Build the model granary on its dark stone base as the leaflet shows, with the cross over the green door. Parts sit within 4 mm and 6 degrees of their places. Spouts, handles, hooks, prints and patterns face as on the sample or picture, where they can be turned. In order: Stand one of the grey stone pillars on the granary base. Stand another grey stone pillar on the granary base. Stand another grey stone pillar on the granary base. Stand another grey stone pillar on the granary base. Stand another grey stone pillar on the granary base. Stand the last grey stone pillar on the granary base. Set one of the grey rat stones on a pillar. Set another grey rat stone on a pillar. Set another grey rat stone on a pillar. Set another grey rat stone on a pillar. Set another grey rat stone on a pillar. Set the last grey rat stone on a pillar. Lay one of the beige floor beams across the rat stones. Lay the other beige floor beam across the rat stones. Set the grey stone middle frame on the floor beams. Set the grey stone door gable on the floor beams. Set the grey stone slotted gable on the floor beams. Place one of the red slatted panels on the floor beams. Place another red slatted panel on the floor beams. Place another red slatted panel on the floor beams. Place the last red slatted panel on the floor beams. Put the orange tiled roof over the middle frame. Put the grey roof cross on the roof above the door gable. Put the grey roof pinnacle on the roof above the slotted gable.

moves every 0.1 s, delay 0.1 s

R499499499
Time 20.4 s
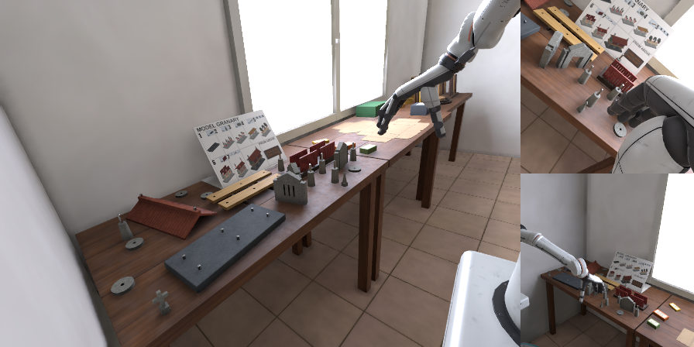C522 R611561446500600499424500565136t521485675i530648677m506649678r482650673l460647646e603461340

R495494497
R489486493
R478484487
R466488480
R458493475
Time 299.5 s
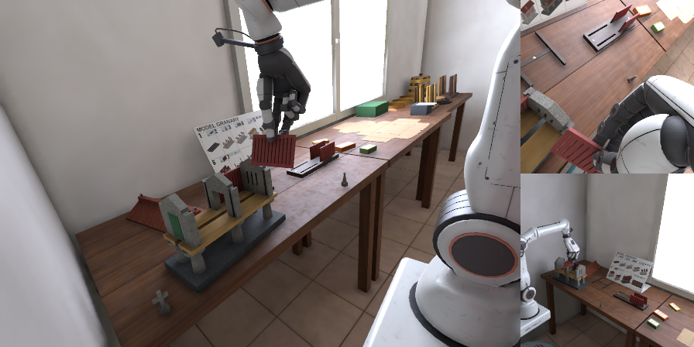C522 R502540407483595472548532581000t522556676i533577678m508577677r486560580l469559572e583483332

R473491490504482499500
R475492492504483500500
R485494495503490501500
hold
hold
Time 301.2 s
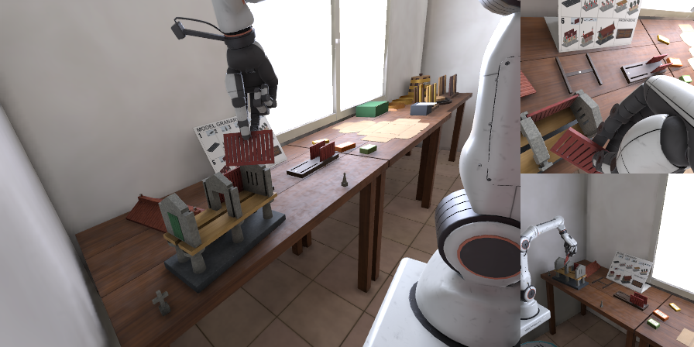C522 R486535402496597478515523596000t522556676i533577678m508577677r486560580l469559572e579483335

R472490494506482501500
R473490494505482502500
R473490495505481502500
R472491495505481503500
R472491496505482503500
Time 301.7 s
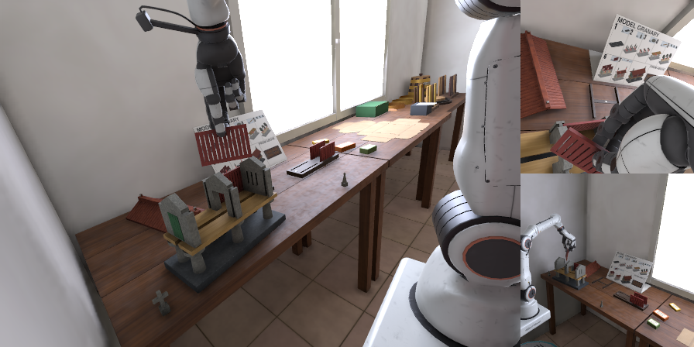C522 R471530399503599487480513597000t522556676i533577678m508577677r486560580l469559572e574483337

R473491496505482504500
R473491497504482504500
R473492498504482504500
R473498499504482505500
R473507499504482505500
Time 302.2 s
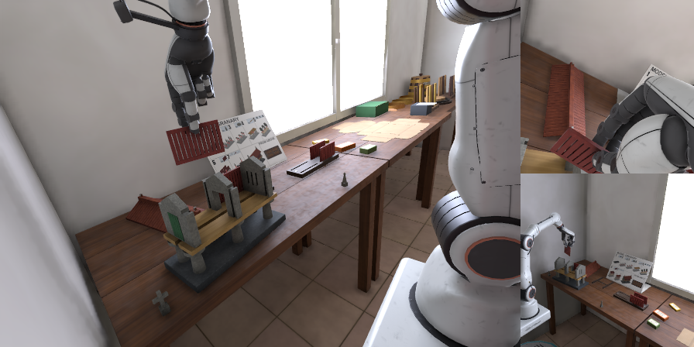C522 R455526398502600497448504585000t522556676i533577678m508577677r486560580l469559572e570484338

R478523499504483505500
R483536499503485505500
R491535500501491504500
R498526500500497503500
R502514500
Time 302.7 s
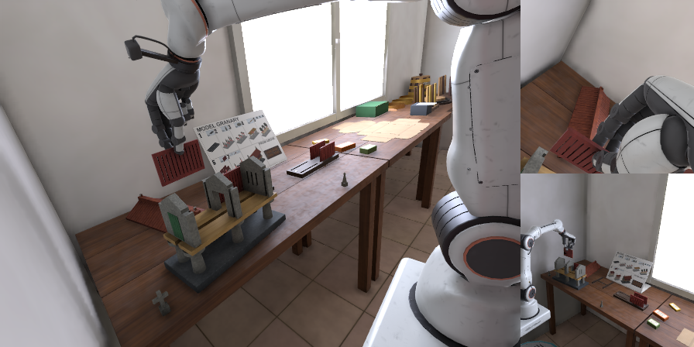C522 R443539398497600502426496567000t522556676i533577678m508577677r486560580l469559572e569484339

R502504500
hold
hold
R501500500
R501502500
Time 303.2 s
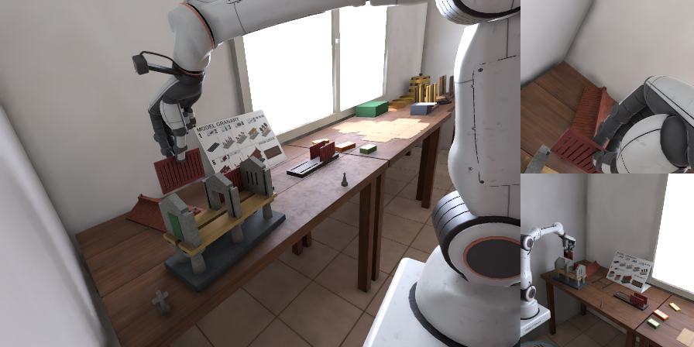C522 R443543398495600502426495567000t522556676i533577678m508577677r486560580l469559572e570484338

R501504500
R502505500501499500500
R502505500
R501504500500499501500
R501504500
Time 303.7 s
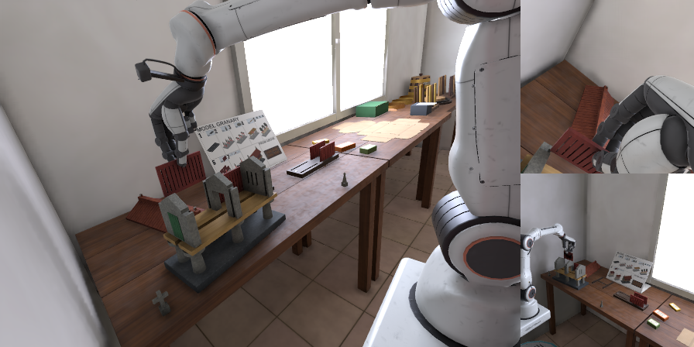C522 R443546398495600502425495566000t522556676i533577678m508577677r486560580l469559572e570484338

R502504501
R501504500
R501504500
R501505500
R501505500
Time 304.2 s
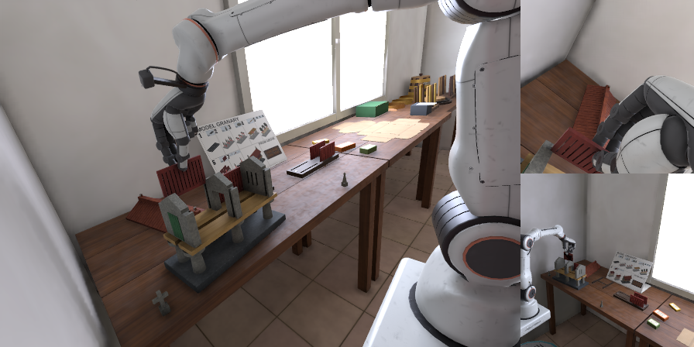C522 R443549398494600502425494566000t522556676i533577678m508577677r486560580l469559572e571484338

R501504500
hold
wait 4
R502498500
hold
hold
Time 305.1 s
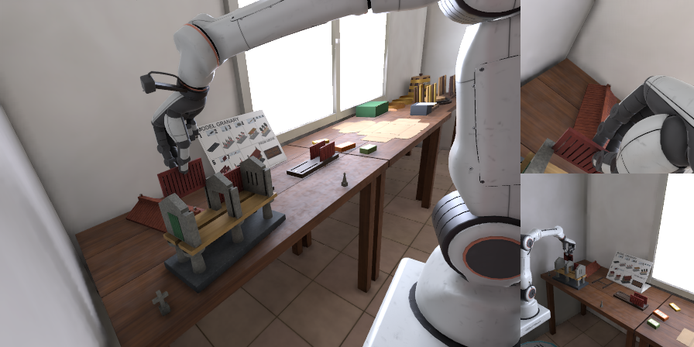C522 R443550398494600502425494566000t522556676i533577678m508577677r486560580l469559572e571484338

hold
R501505500
R501512500
R501518500
R501520500
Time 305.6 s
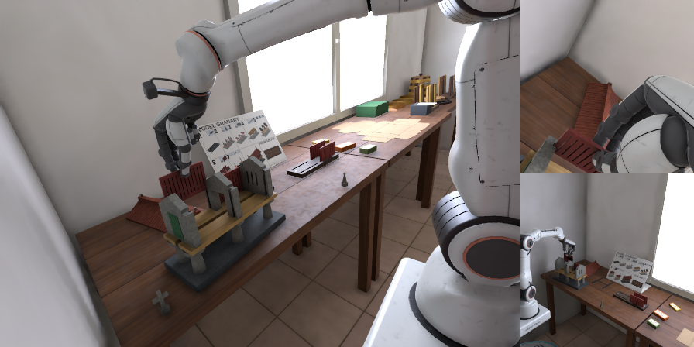C522 R443554398494600502425494566000t522556676i533577678m508577677r486560580l469559572e571484338

R501521500
R501521500500500500500
R501520500
R501517500
R501513500
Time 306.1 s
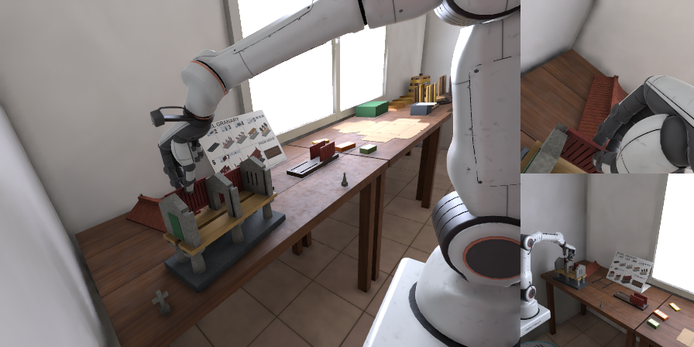C522 R443566398495600502425495566000t522556676i533577678m508577677r486560580l469559572e569484339

R501509500
Rt502522491i497487495m500490495r500501499
hold
R502499500
hold
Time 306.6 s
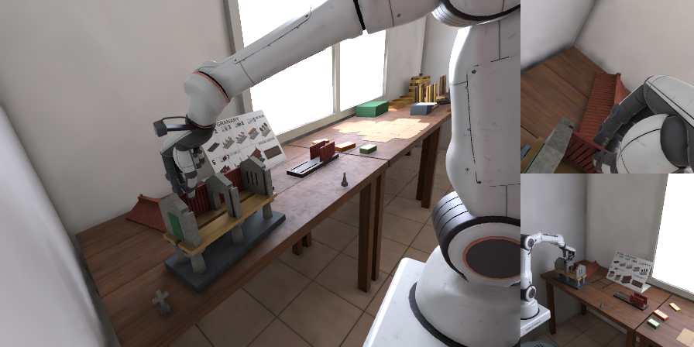C522 R443569398494600502425494566000t521556676i533577678m509577677r486561579l469559572e568484339

Rt501517494i498491496m499492496
Rt500506498i500497499m500497499
R501500500t500499500i500501500m500501500
Rt500499500i500501500m500501500
Rt500499500i500502500m500502500
Rt500498500i500502500m500502500
R501498500t500494500i500506500m500506500r500499502l500499502
R501488500t500492500i500508500m500507500
R501476501t500494500i500506500r500497509l500499506
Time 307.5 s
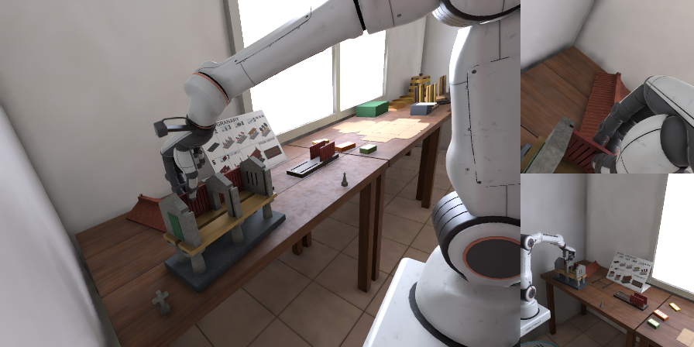C522 R443569398494600502425494566009t521551676i533581678m509581678r486560580l469559572e568484339

R504465506r500498506l502496506
R508462513m499501500l501498508
R515475529500500499500r500500503
R521493542l500501504
R524504549501501499500r500500503
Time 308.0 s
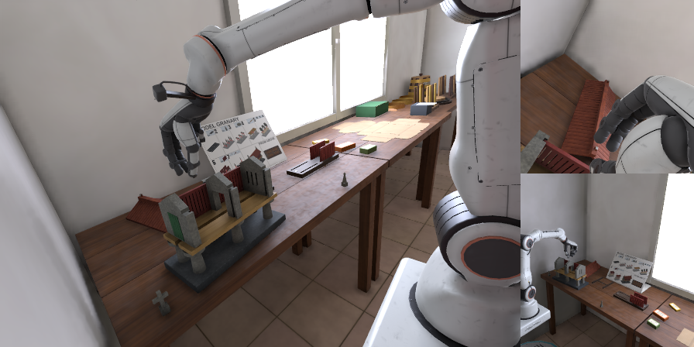C522 R447554404495600502425494566020t521545676i533587678m509587678r486558588l469556582e571484339

R525506550502501499500r500500503l501500502
R525506549502501499500r500500503l501499501
R526506548502501499500r500500503
R526506546502501498500
R527507546502502498500
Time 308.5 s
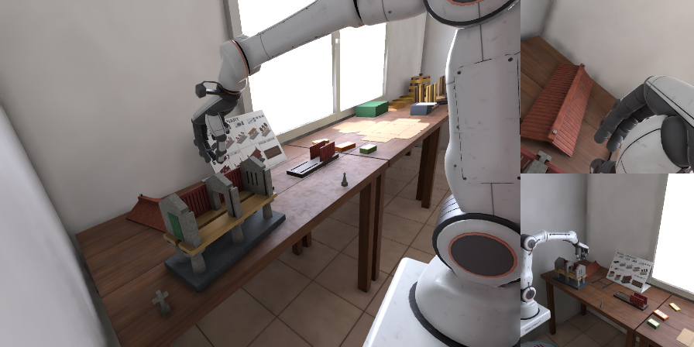C522 R460557431497600504425495566020t521545676i533587678m509587678r486557593l470555584e569484344

R528506546502502498500
R529506545502501499500
R530506544503501499500
R531506543503501498500
R532507543502501498500
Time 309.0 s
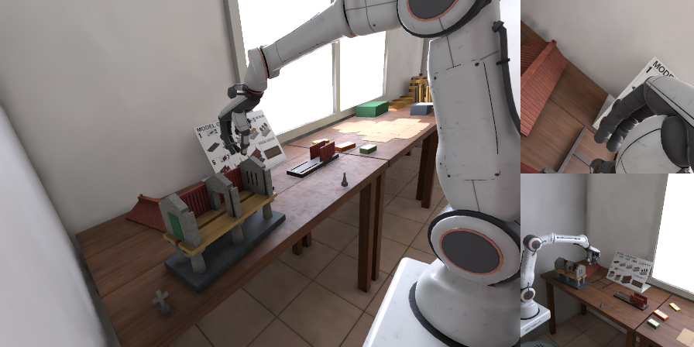C522 R476561456500600506426496568020t521545676i533587678m509587678r486557594l470555584e566486352

R532506542502501499500
R534506542502502499500
R535506541502502498500
R536507540502501498500
R535506538503501498500
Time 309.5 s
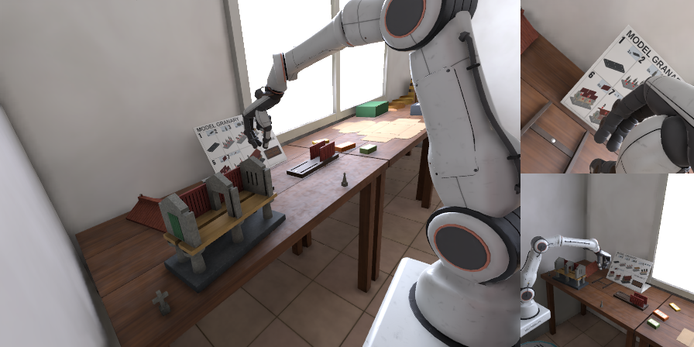C522 R494565480503600508428496569020t521545676i533587678m509587678r486557594l470555584e566489364

R537506538
R538506537502501499500
R538506536502501498500
R539506536502501498500
R540506535502502498500
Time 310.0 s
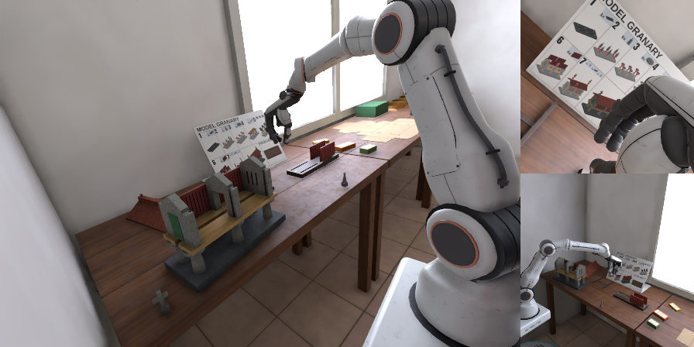C522 R515569501506599511428497570020t521545676i533587678m509587678r486557594l470555584e568495376

R541506534502502498500
R541505533503501499500
R542506532503501499500
R543506531502501498500
R543506530502501498500
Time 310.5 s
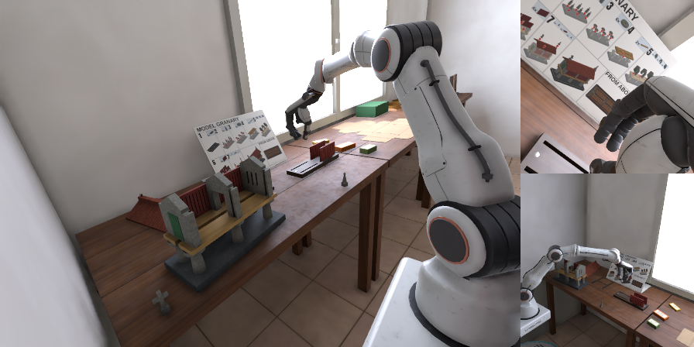C522 R538573521509599514430496571020t521545676i533587678m509587678r486557594l470555584e573503390

R543505530502501498500
R543506529502501498500
R542512528
R537519524502501499500
R525525517
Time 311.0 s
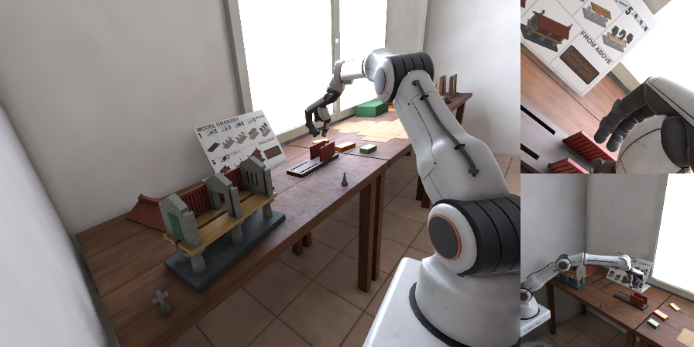C522 R561578538512598515431497572020t521545676i533587678m509587678r486557594l470555584e581517404

R511525507
R503515501
hold
hold
R500498499
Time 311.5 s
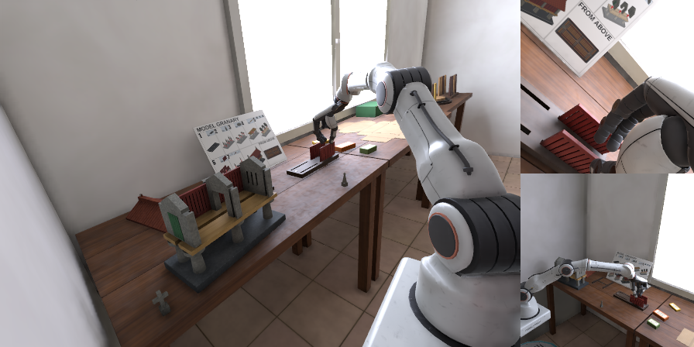C522 R569588543512598516431497572020t521545676i533587678m509587678r486557594l470555584e583523408

hold
hold
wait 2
R499498498
R499498497
hold
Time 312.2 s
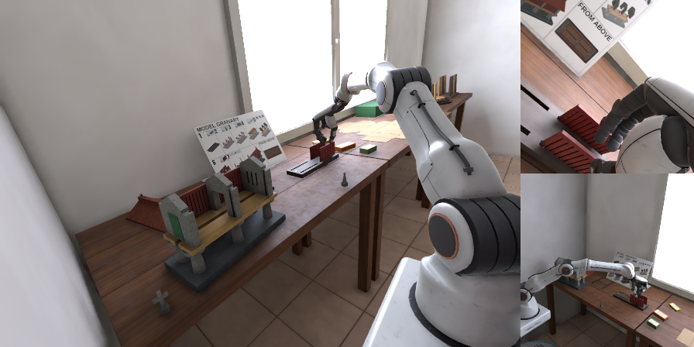C522 R569588543512598516431497572020t521545676i533587678m509587678r486557594l470555584e583523408

hold
hold
R500507498t500504500i500495500m500496500
R500515498
R500517498500501500500i500495500m500496500
R500512499t500503500i500495500m500496500
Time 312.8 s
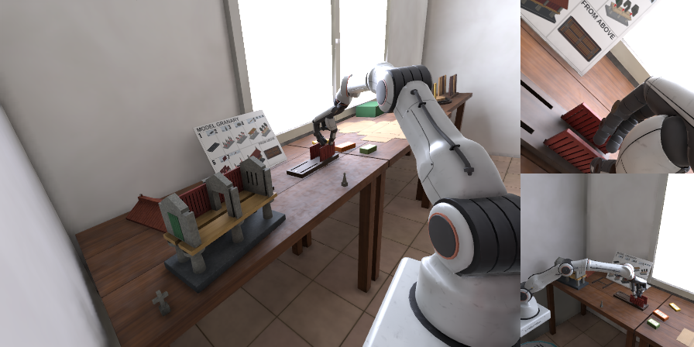C522 R568591542513598516431497572014t521548676i533583678m509584678r486557594l470555584e583523408

R500505499t500503500i500495500m500496500
Rt500503500i500495500m500495500
Rt500503500i500495500m500495500
Rt500503500i500495500m500495500
Rt500499500i500499500m500499500
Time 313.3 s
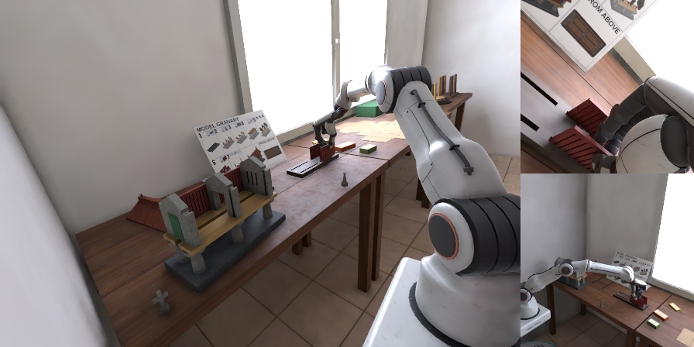C522 R568595542513598516432497573004t521552676i534577678m509578678r486557594l470555584e583523408

Rt501509497i499496498m500497498r500500499l500500499
Rt502519494i498492496m500494496r500500496l501500496
Rt502525491i497488495m499490495
Rr500500496l501501496
Ri497487495m499489495r499500496l501501496
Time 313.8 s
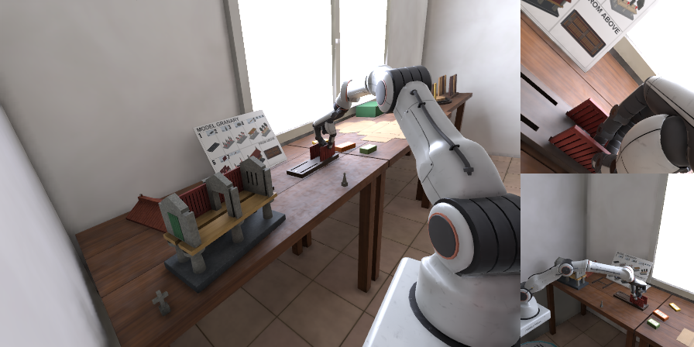C522 R568595542513598516432497573001t522554676i534575678m509576677r486557590l470555581e583523408

Rr499500496
Rr500501496l500501497
R500497498r500501496l500501497
R500489498
R500478498r500501496l500501497
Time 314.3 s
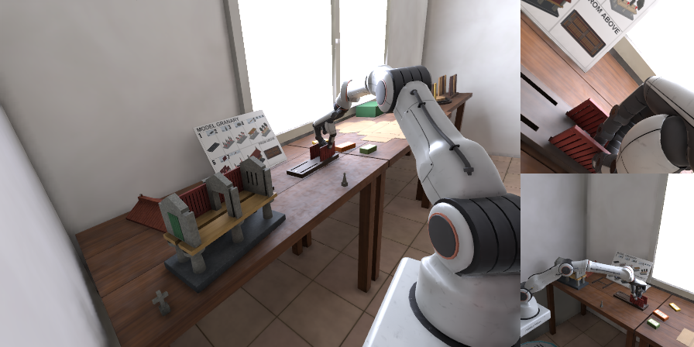C522 R568595542513598516432497573000t521554676i534575678m508576677r486558584l470557576e583523408

R500465496
R498458492
R495462478r499502498l500501499
R491473464
R488480454500499500500
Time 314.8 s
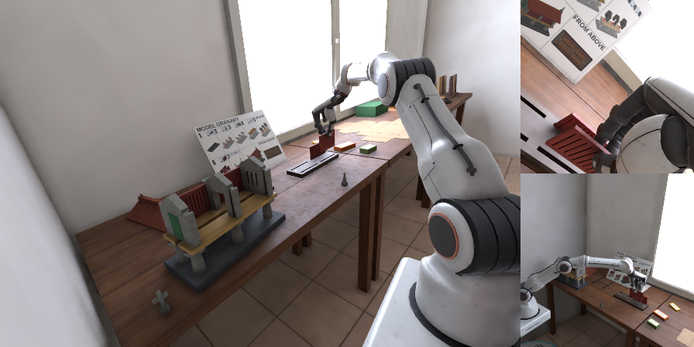C522 R567578538513598516432497573000t521554676i534575678m509576677r486559580l469558573e583516403

R487484450
R485486448499499500500
R483486448
R483486449498498500500
R482485449
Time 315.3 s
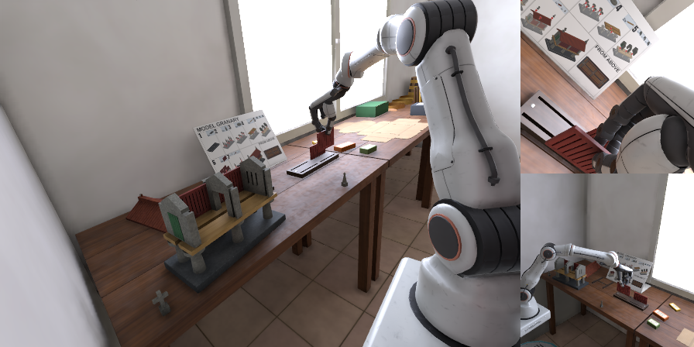C522 R559569512512598518431496572000t521554676i534575678m509576677r486560579l469559572e580494377

R480486450
R478486450499499499500
R478485452499498499500
R476485452498498500500
R475486453
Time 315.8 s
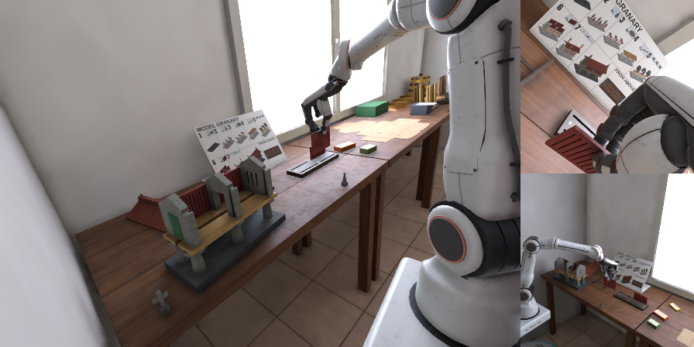C522 R548561485513598518429496570000t521554676i534575678m509576677r486560579l469559572e578485352

R474486453498499500500
R473485455
R471485456499499500500
R470485456499498500500
R469485456
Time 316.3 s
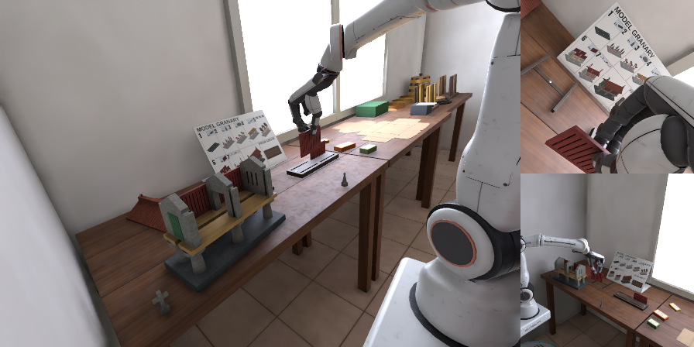C522 R534554460512598518428496569000t521554676i534575678m509576677r486560579l469559572e581483330

R468485457498499501500
R467486458
R466486460499498500500
R465486461499498500500
R463485462
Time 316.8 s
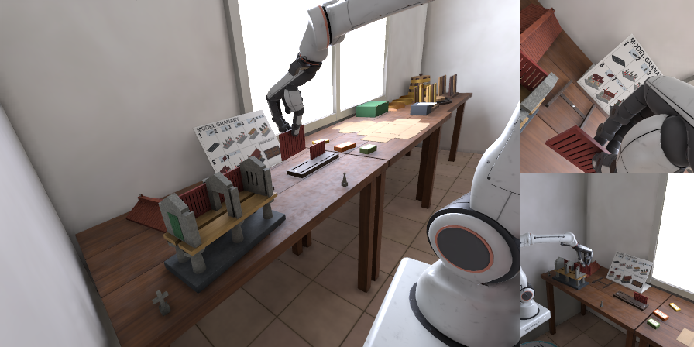C522 R516546437512598518426497568000t521554676i534575678m509576677r486560579l469559572e590485318

R463485463499499501500
R462486463499498501500
R461486464
R462494466
R463504468
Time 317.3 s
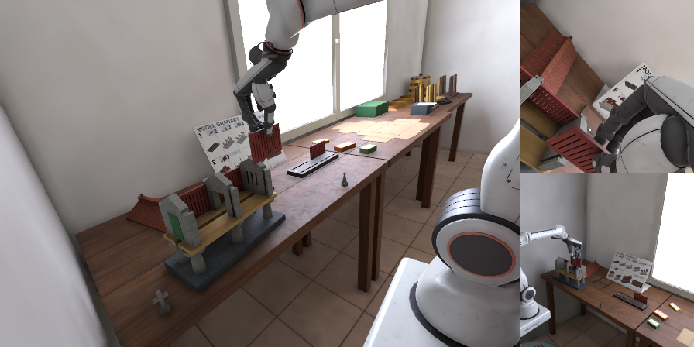C522 R495538417512598518425497566000t521554676i534575678m509576677r486560579l469559572e596485321

R474515478499499500500
R487521489
R497518497499499501500
hold
hold
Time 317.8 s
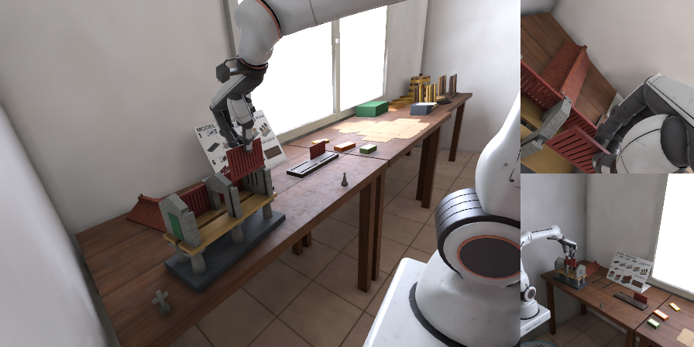C522 R483545407512598518425497566000t521554676i534575678m509576677r486560579l469559572e594484326

hold
hold
R501500501
R501501502
hold
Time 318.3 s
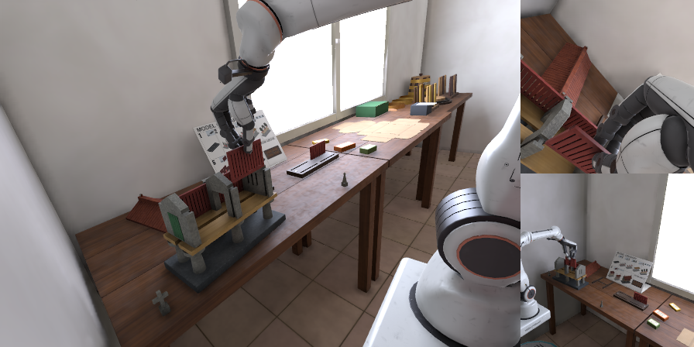C522 R484545407511598518424497565000t521554676i534575678m509576677r486560579l469559572e594485326

hold
Rt503523491r500501500
R501501501500500501500
R501503501501501501500
R501505500501501501500
R501505499
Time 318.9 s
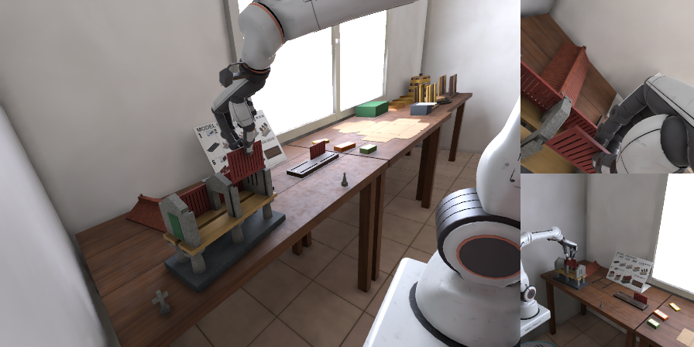C522 R484547407511598519425496566000t521554676i534575678m509576677r486561580l469559572e595485326

R501505500500500501500
R501504501
R501505500
R501505500
R501504500
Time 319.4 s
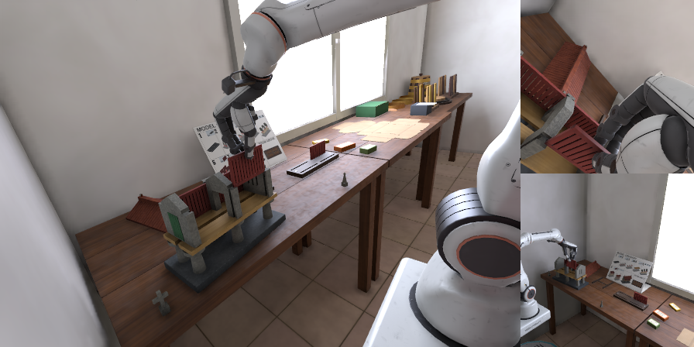C522 R484550407510598518425495566000t521554676i534575678m509576677r486561580l469559572e595485325

hold
hold
R500506500
R500512500
R501518500
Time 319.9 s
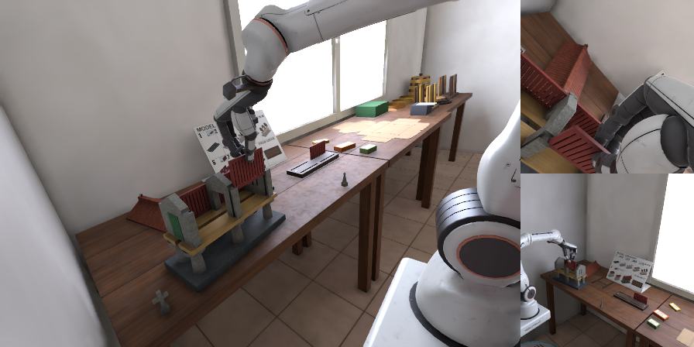C522 R484553407510598518425495566000t521554676i534575678m509576677r486561580l469559572e595485325

R501520500
R501522500
R500521500
R500521500
R501518500
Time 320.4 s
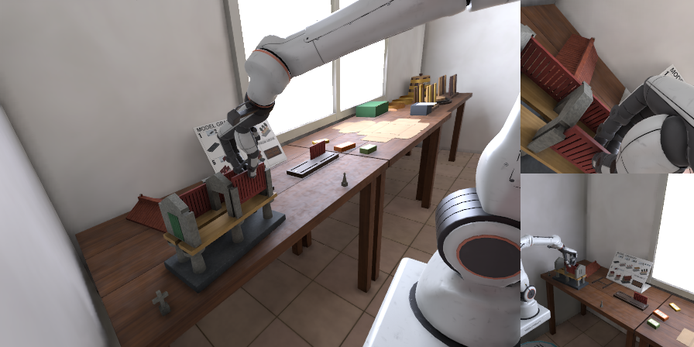C522 R484564407510598519425495566000t521554676i534575678m509576677r486561580l469559572e594484326

R501513500
R501508500
R500504500
hold
hold
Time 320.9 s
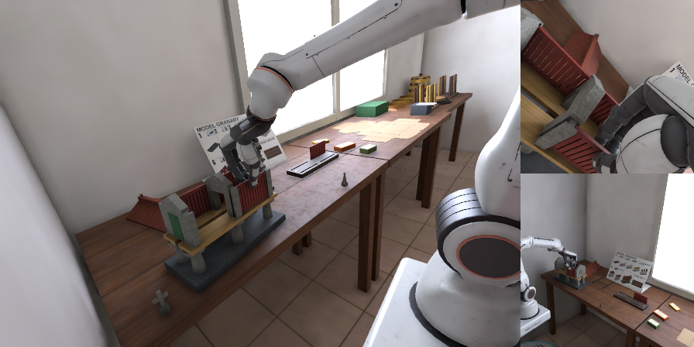C522 R484570407510598519425495566000t521554676i534575678m509576677r486561580l469559572e593484326

hold
R501500500t502512497i498494498m500495498
R501501501t500501500i500499500m500499500
Rt500499500i500501500m500501500
Rt500499500i500501500m500502500
Rt500499499i500502499m500502499
R501499500t500498500i500503500m500503500
R501494500t500492500i501512500m500509500r500499502l501498503
R500487500i500510500r500497509l501496505
